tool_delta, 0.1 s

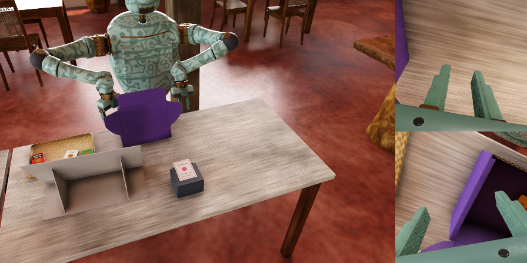R -414 887 1190, 2 100 0, 55 -1 83, 85. L -61 920 1318, 12 93 -34, 94 0 35, 28. Base. Camera 1020, 1 63 77, 100 -1 0

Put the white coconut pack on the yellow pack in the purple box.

R529443501500500531500 L500500500500500500500 B500500500
